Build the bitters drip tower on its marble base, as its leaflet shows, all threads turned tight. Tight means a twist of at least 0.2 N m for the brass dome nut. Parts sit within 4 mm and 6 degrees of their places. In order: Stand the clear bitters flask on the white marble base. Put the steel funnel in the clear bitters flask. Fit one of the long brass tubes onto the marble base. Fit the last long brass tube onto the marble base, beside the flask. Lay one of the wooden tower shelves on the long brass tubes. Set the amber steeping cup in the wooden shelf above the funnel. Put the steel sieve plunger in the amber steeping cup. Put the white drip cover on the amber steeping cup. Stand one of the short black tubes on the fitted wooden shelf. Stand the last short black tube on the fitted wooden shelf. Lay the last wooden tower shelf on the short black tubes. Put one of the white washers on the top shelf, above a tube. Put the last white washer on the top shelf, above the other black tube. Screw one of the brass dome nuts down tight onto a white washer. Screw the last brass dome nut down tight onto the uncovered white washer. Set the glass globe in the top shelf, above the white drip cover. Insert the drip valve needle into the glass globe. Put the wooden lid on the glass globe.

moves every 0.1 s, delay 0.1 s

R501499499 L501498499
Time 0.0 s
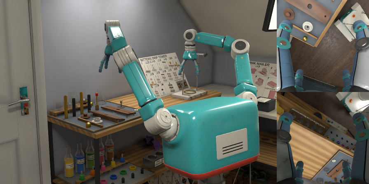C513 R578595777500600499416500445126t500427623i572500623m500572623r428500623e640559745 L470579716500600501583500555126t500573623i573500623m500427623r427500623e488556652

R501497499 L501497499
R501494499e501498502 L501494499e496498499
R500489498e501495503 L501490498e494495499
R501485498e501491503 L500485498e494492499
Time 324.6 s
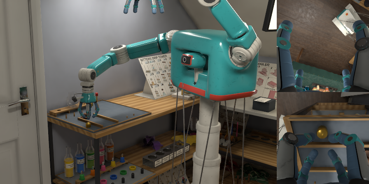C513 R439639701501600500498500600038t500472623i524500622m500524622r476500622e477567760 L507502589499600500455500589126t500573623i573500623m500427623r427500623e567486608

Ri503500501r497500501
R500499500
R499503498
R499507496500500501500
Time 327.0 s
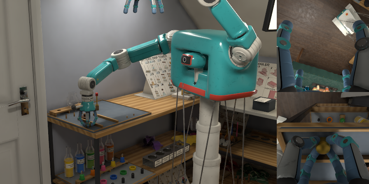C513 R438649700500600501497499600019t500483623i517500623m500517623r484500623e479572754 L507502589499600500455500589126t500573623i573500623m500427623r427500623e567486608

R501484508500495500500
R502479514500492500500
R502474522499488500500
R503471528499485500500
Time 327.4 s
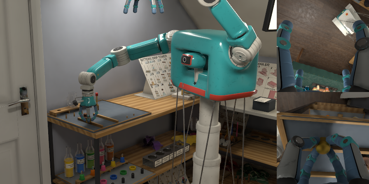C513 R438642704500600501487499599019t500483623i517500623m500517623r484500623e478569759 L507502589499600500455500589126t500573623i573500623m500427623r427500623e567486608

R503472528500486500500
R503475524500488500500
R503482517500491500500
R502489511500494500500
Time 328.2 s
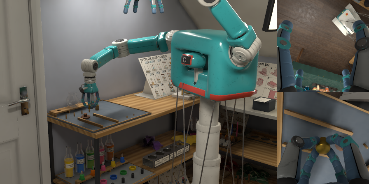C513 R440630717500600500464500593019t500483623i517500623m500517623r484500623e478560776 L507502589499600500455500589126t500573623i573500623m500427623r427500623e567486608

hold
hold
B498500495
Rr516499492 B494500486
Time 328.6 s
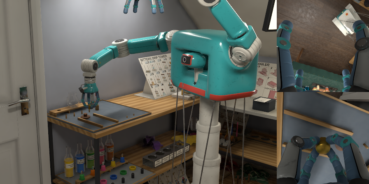C513 R440630717500600500464500593019t500483623i517500623m500517623r484500623e478560776 L507502589499600500455500590126t500573623i573500623m500427623r427500623e567486608

B490500475
R503497503 B486499466
L502498502 B482498456
R501498501 B479497445
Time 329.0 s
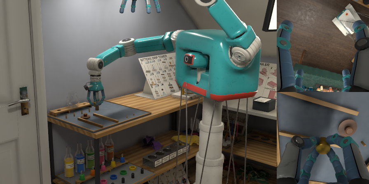C513 R447629731500600500472500596019t500483623i517500623m500517623r484500623e488560785 L503502597499600500463500593126t500573623i573500623m500427623r427500623e565486611

R500499501 L500499501 B476496434
B473495423
R501498501 L501498501 B471494411
L501498501 B470493401
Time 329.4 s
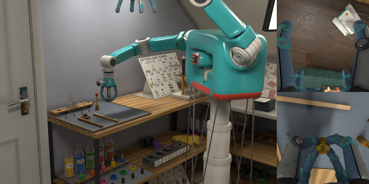C513 R464630755500600500487500599019t500483623i517500623m500517623r484500623e512560801 L500502614499600500477500597126t500573623i573500623m500427623r427500623e562486618

R501499501 B470491396
B470490395
B471488395
R501498500 B473486400
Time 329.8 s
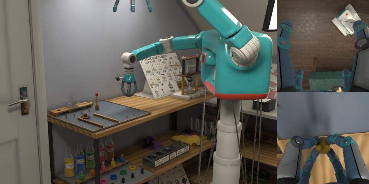C513 R493630785500600500509500600019t500483623i517500623m500517623r484500623e549560819 L496502640499600500500500600126t500573623i573500623m500427623r427500623e558487630

L500499500 B475483405
B477482411
R499499499 B480480419
B483478429
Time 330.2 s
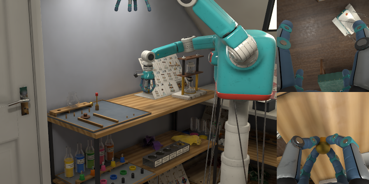C513 R521630805500600500528500596019t500483623i517500623m500517623r484500623e584560828 L496502662499600500518500598126t500573623i573500623m500427623r427500623e555487641

L500499498 B486476440
B490475451
R499499500 B494474464
R499499500 L500499500
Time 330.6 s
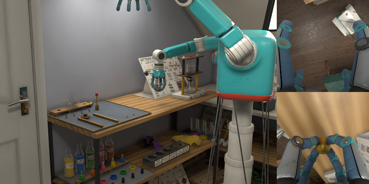C513 R537629814500600500539500592019t500483623i517500623m500517623r484500623e604560830 L497502675499600501530500596126t500573623i573500623m500427623r427500623e553486647

hold
Ri483499491m500484492r516499493
R502497498 L503497497
hold
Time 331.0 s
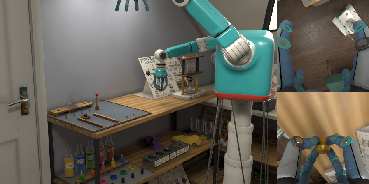C513 R539630816500600500541500591019t500483623i517500623m500517623r484500623e608560831 L495502678499600501532500595126t500573623i573500623m500427623r427500623e551486650

hold
hold
hold
hold
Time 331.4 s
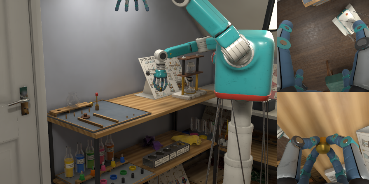C513 R538630816500600500540500591019t500483623i517500623m500517623r484500623e608560831 L495502678499600501531500595126t500573623i573500623m500427623r427500623e551486650

R505493503500498500500 B500500500
R508487507500495500500 L501499500
R511477513500491500500i483499491r516499492
R522468519500487500500 L501499501e501501506
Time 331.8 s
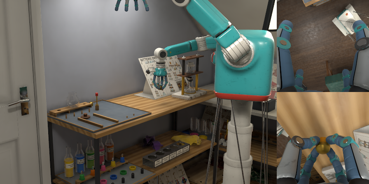C513 R539627818500600500535500594019t500483623i517500623m500517623r484500623e607558832 L494503677499600501531500595126t500573623i573500623m500427623r427500623e551486649

R530460524500484501500 L506496501
R529457525500482500500
R525457525500482499500
R523457524499482499500i483499491r516499492
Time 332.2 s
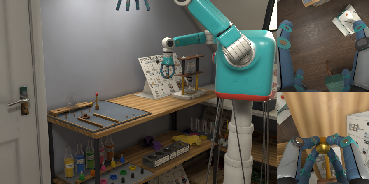C513 R551610828500600500511500599019t500483623i517500623m500517623r484500623e621549838 L496502678499600501531500595126t500573623i573500623m500427623r427500623e552486651

R526457525499482500500i483499491r516499492 L500499499
R528457525500481500500t500511495i483499491r516499492
R527457524500481500500i483499491r516499492 L504497497e498499493
R525457524500481500500i483499491r516499492 Le498500493
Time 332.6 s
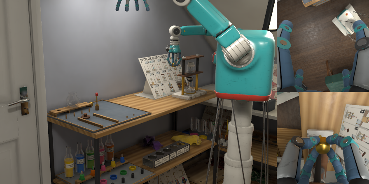C513 R563592839500600499484501599020t500483623i517500623m500517623r484500623e634539841 L496502678499600501531500595126t500573623i573500623m500427623r427500623e552486651

R525457524500482499500i483499492r516499492
R526458524500482499500i483499492r516499492
R525466523500484500500i483499492r516499492
R521477519500487500500i483499491r516499492
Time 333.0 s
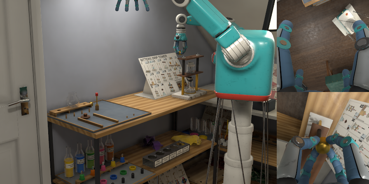C513 R574574849500600499458501591020t500483623i517500623m500517623r484500623e644531840 L495502678499600501531500595126t500573623i573500623m500427623r427500623e551486649

R515494514500490500500i483499491r516498492
R509509509500493500500i483498491r516498492
R505514504500495499500i483498491r516498492
R502511501i483498491r516498492
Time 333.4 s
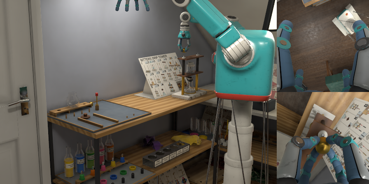C513 R579574854500600499446501584020t500483623i517500623m500517623r484500623e649529840 L495502678499600501531500595126t500573623i573500623m500427623r427500623e551486649

R501506499i483498491r516498492
Ri483498491r516498492
Ri483498491r516498492
Ri483498491r516498492
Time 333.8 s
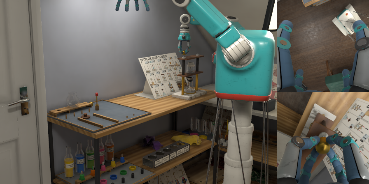C513 R580576854501600499445501583020t500483623i517500623m500517623r484500623e650530840 L495502678499600501531500595126t500573623i573500623m500427623r427500623e551486649

Ri483498491r516498492
R500500500i483498491r516498492
R500501501i483498491r516498492
R500502501500499500500i483498491r516498492
R501502500i483498491m499484492r516498492
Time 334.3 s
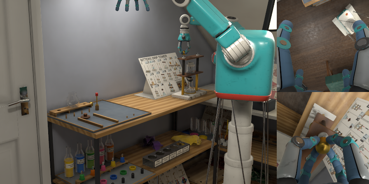C513 R579577855501600499445501583020t500483623i517500623m500517623r484500623e649530840 L495502678499600501531500595126t500573623i573500623m500427623r427500623e551486649

R501503499i483498491m499484492r516498492
R501503500i483498491m499484492r516498492
R501504500i483498491m499485492r516498492
R501504500i483498491m499485492r516498492
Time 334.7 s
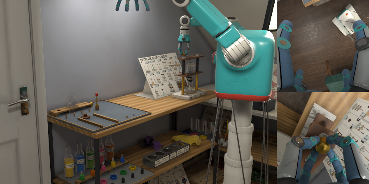C513 R579579855501600499444501583019t500483623i517500623m500517623r484500623e649531840 L495502677499600501531500595126t500573623i573500623m500427623r427500623e551486649

R501498500i483498491m499485492r516498491
Ri483498491m499485492r516498491
Ri483498491m499485492r516498491
Ri483498491m499485492r516498492
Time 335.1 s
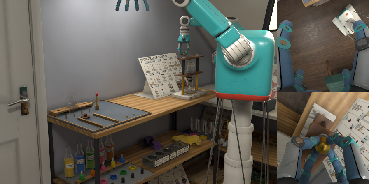C513 R579579855501600499444502583020t500483623i517500623m500516623r484500623e649531840 L495502677499600501531500595126t500573623i573500623m500427623r427500623e551486649

Ri483498491m499485492r516498492
Ri483498491m499485492r516498492
R501498500i483498491m499485492r516498492
R501496500i483498491m499485492r516498492
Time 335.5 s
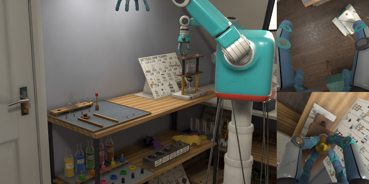C513 R579579855501600499444502583020t500483623i517500623m500516622r484500623e649531840 L495502677499600501531500595126t500573623i573500623m500427623r427500623e551486649

R501494500i483498491m499485492r516498492
R501495500i483498491m499485492r516498492
R501497499499500500500i483498491m499485492r516498492
R501500499i483498491m499485492r516498492
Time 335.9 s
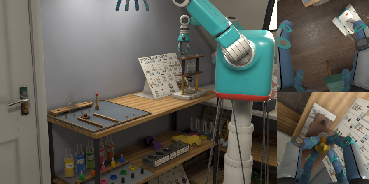C513 R579578855501600499444502583019t500483623i517500623m500516622r484500623e649530840 L495502678499600501531500595126t500573623i573500623m500427623r427500623e551486649

R501503499i483498491m499485492r516498492
R501505500i483498491m499485492r516498492
R501504500i483498491m499485492r516498492
R501504500i483498491m499485492r516498492
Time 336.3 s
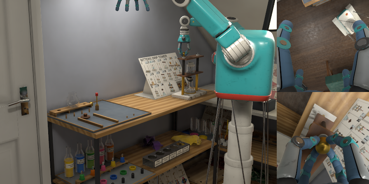C513 R579579855501600498444502583019t500483623i517500623m500516622r484500623e649531840 L495502677499600501531500595126t500573623i573500623m500427623r427500623e551486649

R501504500i483498491m499485492r516498492
Ri483498491m499485493r516497492
R501498500i483497491m499485493r516497492
Ri483497491m499485493r516497492
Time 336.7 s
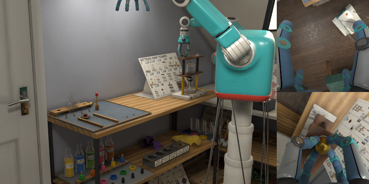C513 R579580854501600498444502583019t500483623i517500623m500516622r484500623e649531840 L496502677499600501531500595126t500573623i573500623m500427623r427500623e551486649

Ri483497491m499485492r516497492
Ri483497491m499485492r516497492
Ri483497491m499485492r516497492
Ri483497491m499485492r516497492
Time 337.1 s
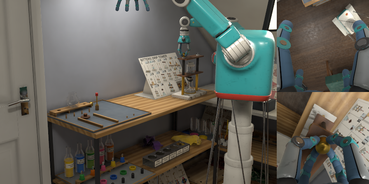C513 R579580854501600498444502583019t500483623i517500623m500516622r484500623e649531840 L495502677499600501531500595126t500573623i573500623m500427623r427500623e551486649

R501499500500513500500t500512494i482497490m499484492r517497491
R501499501500536501500i482497490m499484492r518497491
R501499501500552501500t500513494i482497490m499484492r518497491
R501499500500557500500i482497490m499484492r518497491
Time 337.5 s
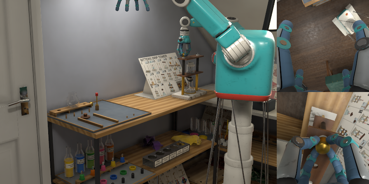C513 R579580854500600498476502597019t500483623i517500623m500516622r484500623e650531840 L495502677499600501531500595126t500573623i573500623m500427623r427500623e551486649

R501499501500558500500i482497490m499484492r518497491
R501499501500559500500i482497490m499484492r518497491
R501499501500559500500i482497490m499484491r518497490
R501499501500558501500i482497490m499484491r518497490
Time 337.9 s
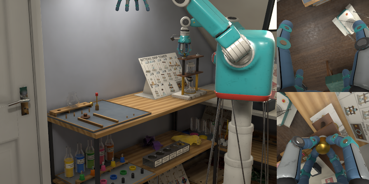C513 R579580854499600499559502581019t500483623i517500623m500516622r484500623e651531840 L495502677499600501531500595126t500573623i573500623m500427623r427500623e551486649

R501499501500558501500i482497490m499484491r518497490
R501498501500558500500i482497491m499484492r518497491
R501498501500558500500t500513493i482497490m499484492r518497491
R501499501500558500500i482497490m499484492r518497491e500496499
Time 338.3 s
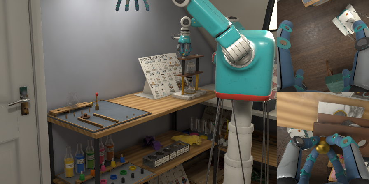C513 R579580854498600500600502508019t500483623i517500623m500516622r484500623e651530840 L495502677499600501531500595126t500573623i573500623m500427623r427500623e551486649

R501499501500558500500i482497490m499484491r518497490
R501498501500559500500i482497491m499484492r518497491
R501499501500558500500i482497490m499484491r518497490
R501499501500558500500i482497490m499484491r518497490
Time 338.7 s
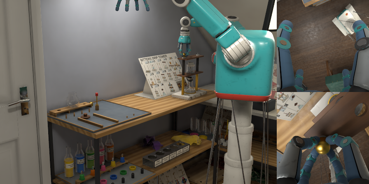C513 R579580854499600501570501429019t500484623i516500623m500517622r484500623e651529840 L495502677499600501531500595126t500573623i573500623m500427623r427500623e551487649

R501498501500558500500i482497490m499484491r518497490
R501498501500559500500i482497491m499484492r518497491
R501499501500559500500i482497491m499484492r518497491
R501498501500558500500i482497490m499483491r518497490
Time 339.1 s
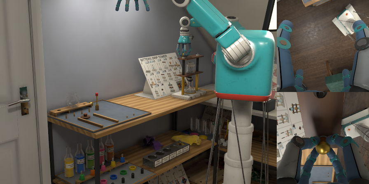C513 R579581854501600501491502400019t500484623i517500623m500517622r484500623e650530840 L495502677499600501531500595126t500573623i573500623m500427623r427500623e551487649

R501498501500558500500i482497490m499483492r518497490
R501499501500558500500i482497490m499483492r518497490e499496499
R501499500500558500500t500506497i490498496m499491496r509498496
R501498500500558500500t500499500i499500500m500499500r500500501
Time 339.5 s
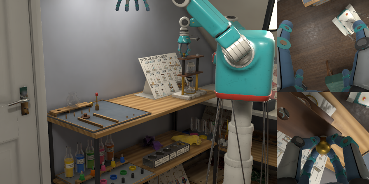C513 R579581854502600501419502442019t500484623i517500623m500517623r484500623e649529840 L495502677499600501531500595126t500573623i573500623m500427623r427500623e551487650

R501499501500545500500t500499500i501500500m500501500r498500500
R501499501500522500500t500498500i502500500m500503500r497500500
R501499500500506500500t500497499i503500499m500504499r496500499
Rt500496500i503500500
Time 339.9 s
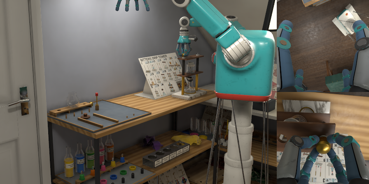C513 R579581855502600500401502490024t500481623i520500624m500519623r481500623e649529840 L496502677499600501531500595126t500573623i573500623m500427623r427500623e551487650

Rt500497500i503500500
R501499499500487500500i502500500m500501500r498500500
R501499499500465500500m500501501r498500500
R501498500500450500500
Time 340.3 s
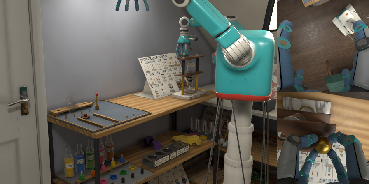C513 R579581855502600500403502476030t500478623i522500623m500522622r478500623e649529840 L495502677499600501531500595126t500573623i573500623m500427623r427500623e551487650

R501498500500445500500t500499500
R501499499500444500500
R501499499500444500500
R501498500501445500500
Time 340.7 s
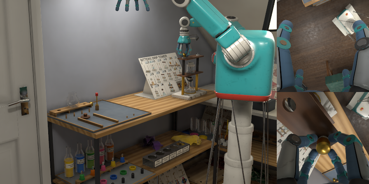C513 R579581855502600501451502413032t500477623i523500623m500523623r477500623e649530840 L495502677499600501531500595126t500573623i573500623m500427623r427500623e551487650

R501498500501445500500
R501499500500444500500
R501499500500444500500
R501499500500444500500e503496499
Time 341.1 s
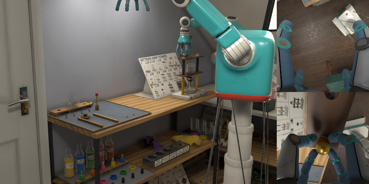C513 R579581855500600502532502405032t500477623i523500623m500523623r477500623e650530840 L495502677499600501531500595126t500573623i573500623m500427623r427500623e551487650

R501498500500444500500
R500498499500444501500
R501499499500444500500
R501499500501444500500
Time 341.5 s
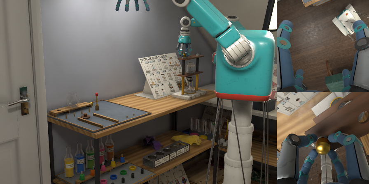C513 R579581855498600501592502460032t500477623i523500623m500523623r477500623e651529840 L495502677499600501531500595126t500573623i573500623m500427623r427500623e551486649

R501499500500444500500
R501499500500444500500
R501499500500444500500
R501499500500444500500
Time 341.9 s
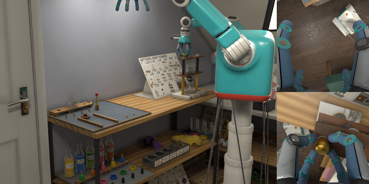C513 R579581855498600500591502541032t500477623i523500623m500523623r477500623e651530840 L495502677499600501531500595126t500573623i573500623m500427623r427500623e551486649

R500498499500444500500
R500498499500444501500
R501499500500444500500
R501499500501444500500
